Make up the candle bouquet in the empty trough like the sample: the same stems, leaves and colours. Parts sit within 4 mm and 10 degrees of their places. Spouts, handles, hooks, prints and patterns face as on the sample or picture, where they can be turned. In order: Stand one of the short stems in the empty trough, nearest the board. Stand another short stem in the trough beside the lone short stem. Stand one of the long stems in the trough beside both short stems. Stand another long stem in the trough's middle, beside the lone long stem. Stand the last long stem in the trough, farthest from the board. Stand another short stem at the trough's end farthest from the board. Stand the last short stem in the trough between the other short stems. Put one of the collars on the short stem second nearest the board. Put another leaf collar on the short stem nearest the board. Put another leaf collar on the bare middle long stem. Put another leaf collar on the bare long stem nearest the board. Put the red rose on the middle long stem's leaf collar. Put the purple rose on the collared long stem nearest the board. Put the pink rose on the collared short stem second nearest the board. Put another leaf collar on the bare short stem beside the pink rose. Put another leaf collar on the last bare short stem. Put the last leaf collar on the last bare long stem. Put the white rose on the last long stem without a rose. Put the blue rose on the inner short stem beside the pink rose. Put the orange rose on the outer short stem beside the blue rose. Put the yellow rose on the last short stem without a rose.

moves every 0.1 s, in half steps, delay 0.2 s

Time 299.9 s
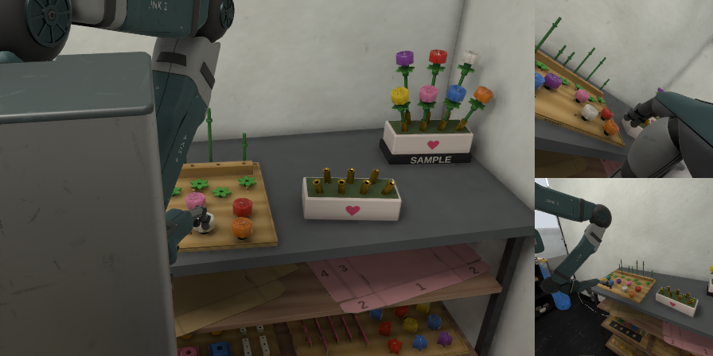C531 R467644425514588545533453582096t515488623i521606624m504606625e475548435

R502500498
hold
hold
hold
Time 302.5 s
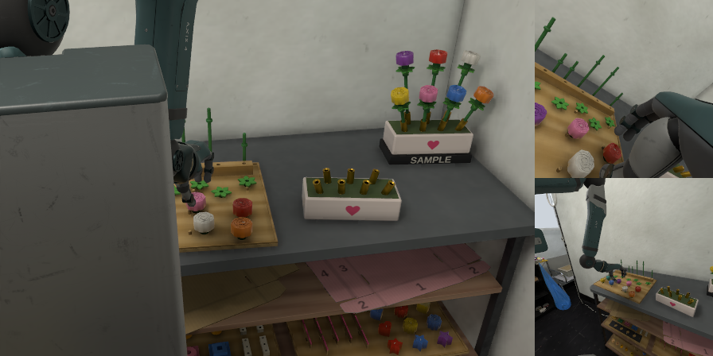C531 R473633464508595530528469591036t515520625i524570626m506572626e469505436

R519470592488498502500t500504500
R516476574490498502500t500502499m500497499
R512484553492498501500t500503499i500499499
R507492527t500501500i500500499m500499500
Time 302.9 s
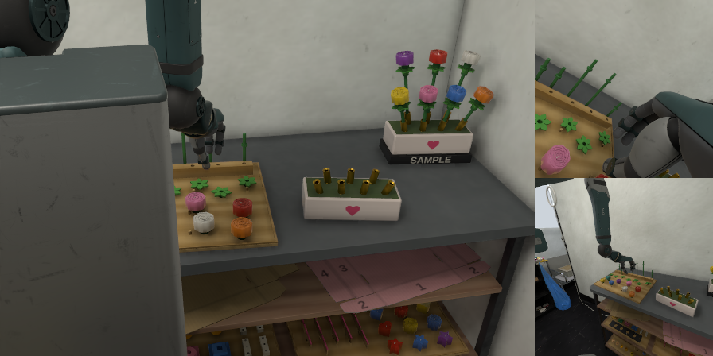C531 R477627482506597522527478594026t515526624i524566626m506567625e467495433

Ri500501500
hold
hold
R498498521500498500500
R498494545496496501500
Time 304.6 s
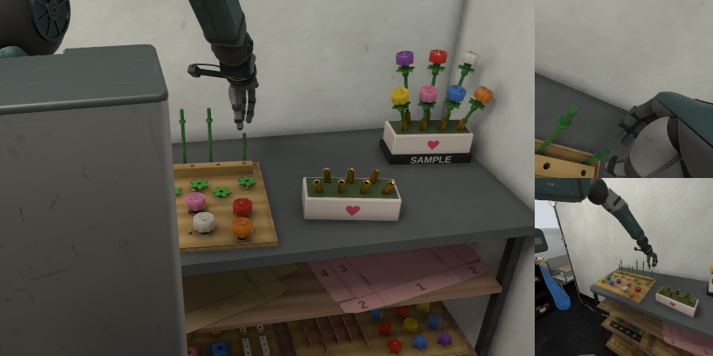C531 R491635531500600500527500596025t515527624i524567625m507566625e469524440

R500500500
hold
R500502500
R500518500
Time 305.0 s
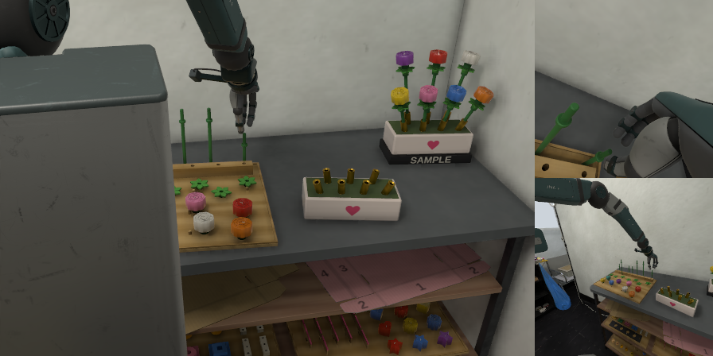C531 R491637532500600500527500596025t515527624i524567625m507566625e469525440

R500540500
R502560500
R502566500
R500556500
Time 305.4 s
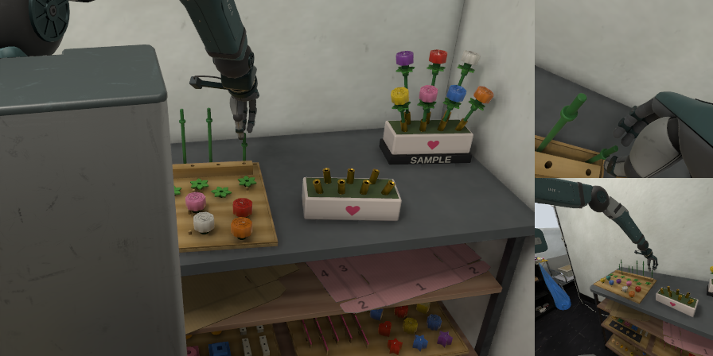C531 R491644532500600500527500596025t515527624i524567625m507566625e469533440

R500538500t500505500i500495500m500495500
R500520500
Rt500505500i500495500m500495500
Rt500504500i500495500m500495500
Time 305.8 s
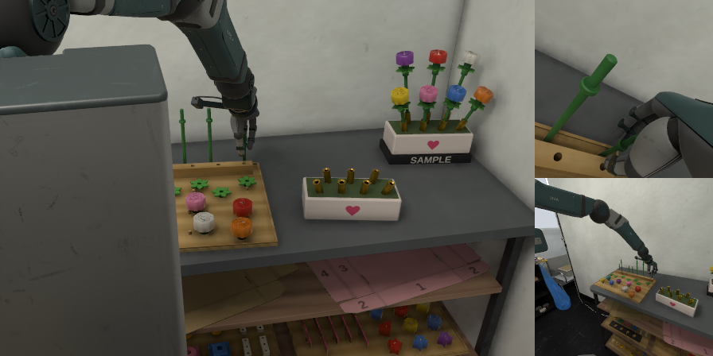C531 R491653532500600500527500596018t515530624i524563625m507562625e469542439

R500500500t500504500i500495500m500495500
Rt500504500i500495500m500495500
Rt500505500i500495500m500495500
Rt500505500i500495500m500495500
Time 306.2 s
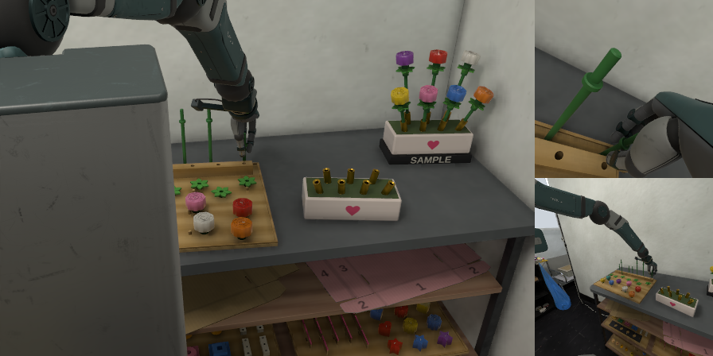C531 R491653532500600500527500596007t515535624i524557625m507557625e469543439

Rt500505500i500494500m500495500
Rt500501499i499499499m500499499
Rt500502499i499499499m500499499
hold
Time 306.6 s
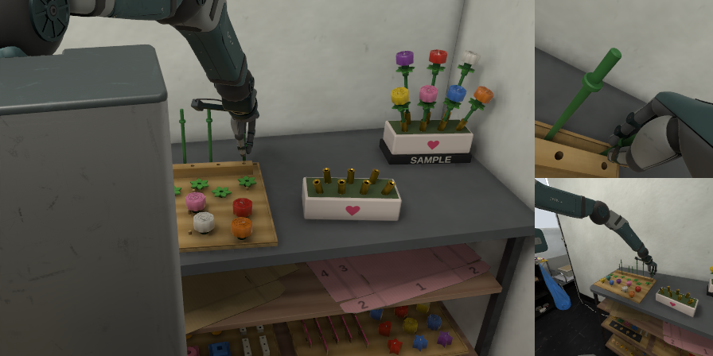C531 R491653532500600500527500596000t515538625i524553626m507552626e469543439

Rt500504499i500497499m500498499
R500496500
R500476500
R502456498
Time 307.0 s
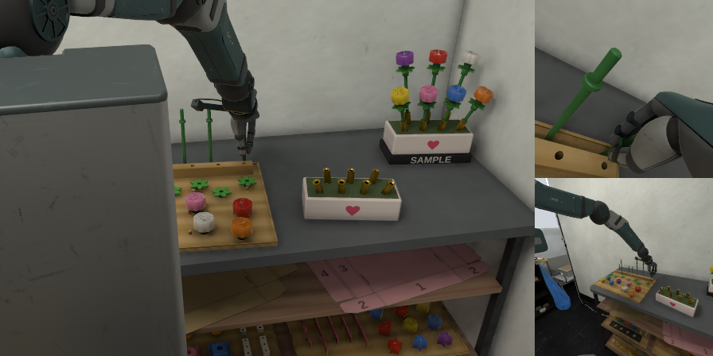C531 R491653532500600500527500596000t515539624i524553625m507552625e469542439

R506444489502500500500
R516446475504500497500
R531448448507502495500
R547454422510504490500
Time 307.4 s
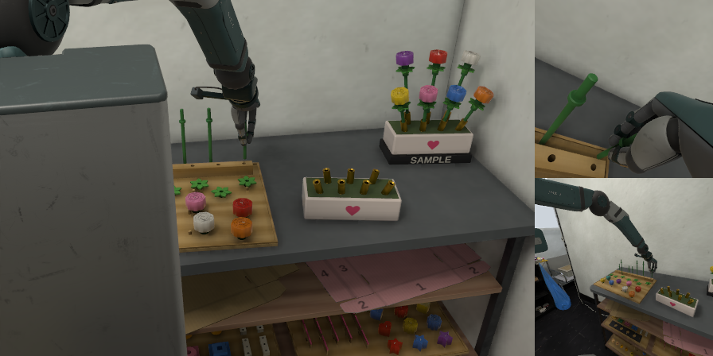C531 R493643529501600501528498596000t515539624i525553625m507552625e470529439

R556462406514504487500
R559468402515504483500
R561474399513504481500
R561478399513506481500
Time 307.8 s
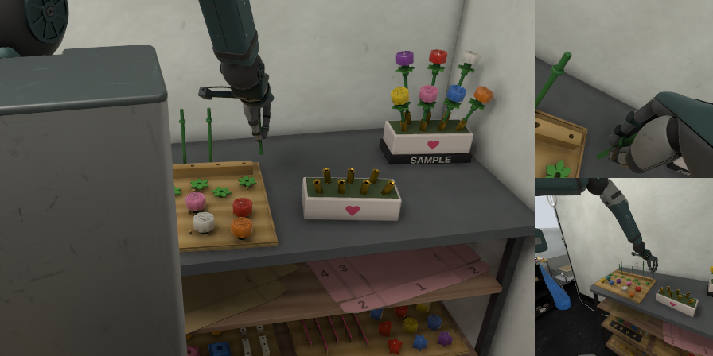C531 R503634512510599511529486595000t515539624i525553625m507552625e476511435

R563484401513508481500
R563488403511508482500
R561496413507510484500
R556506431506510489500
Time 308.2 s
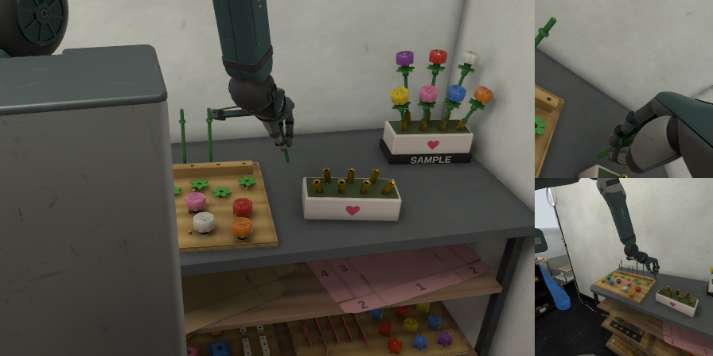C531 R516630492524595519531473591000t515539624i525553625m507552625e484504429

R539518458503508493500
R522520486
R510514498
hold
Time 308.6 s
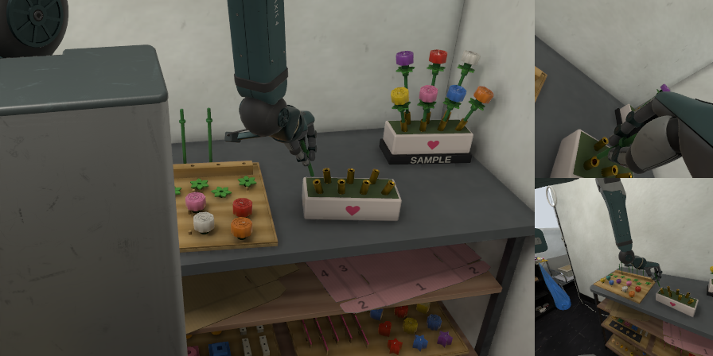C531 R524632483530593521534469589000t515539624i525553625m507552625e490506427

hold
hold
R502504502
R503508504
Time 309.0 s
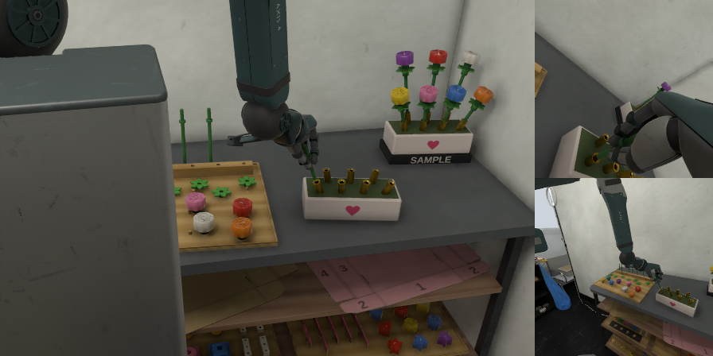C531 R525633483530593520535469589000t515539624i525553625m507552625e490507427

R505510503
R504510501
R504512501
R503514504502500500500
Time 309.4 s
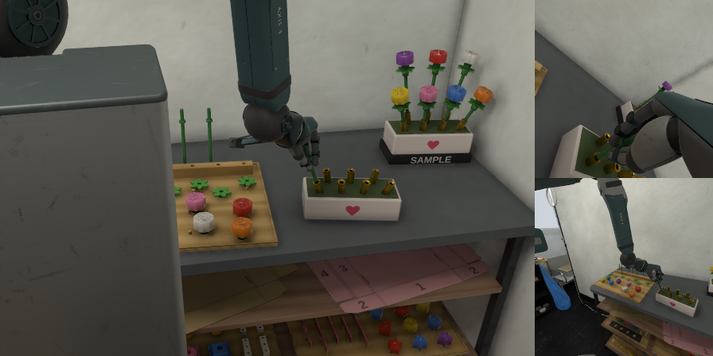C531 R526635483531593520535469589000t515539624i525553625m507552625e491508427

R505518505
R507524505
R509522504500502500500
R507516503
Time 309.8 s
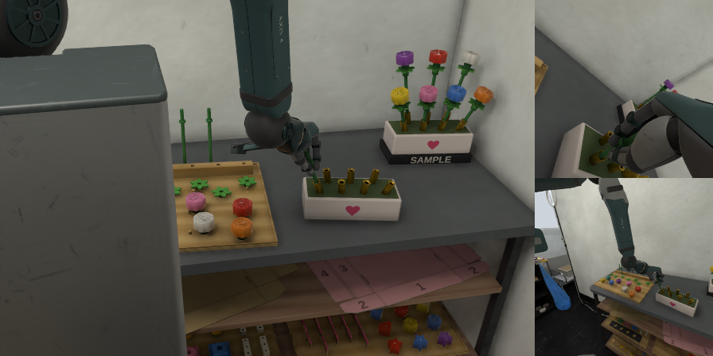C531 R527639484531593521535469588000t515539624i525553625m507552625e492513428

R502508502
R500504500
hold
hold
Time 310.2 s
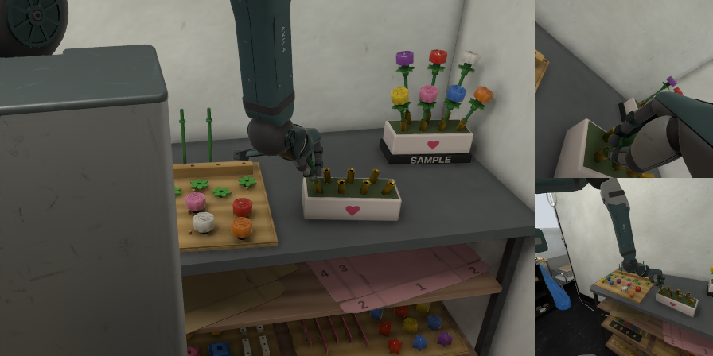C531 R527641485531593521535469588000t515539624i525553625m507552625e492515428

hold
R500500500t500499500i500502500m500503500
Rt500492500i500509500m500510500
Rt500488500i499511500m500515500
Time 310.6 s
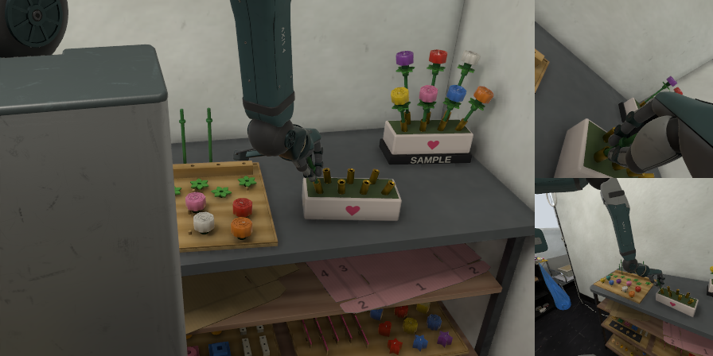C531 R527641485531593521535469588000t515539624i525554625m507553625e492515428

Rt500489500i499512500
R500498500500500500500
R493480495
R486456490500498500500
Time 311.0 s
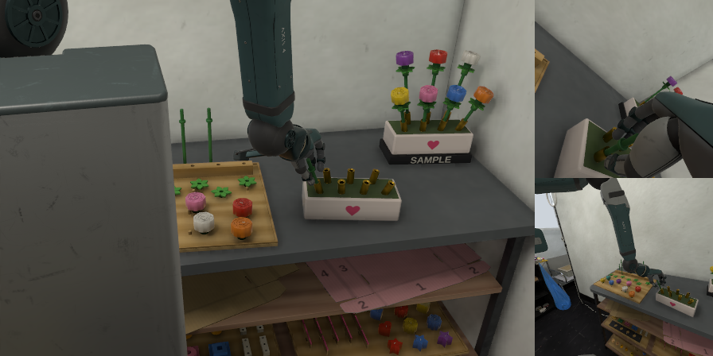C531 R528641485531593521535469588025t515527624i524567625m507567625e492515428

R477438486
R471434485500496500500t500501500
R449442489498494502500t500504500i500499500m500499500
R424456494497490505500t500501500i501500500m500501500
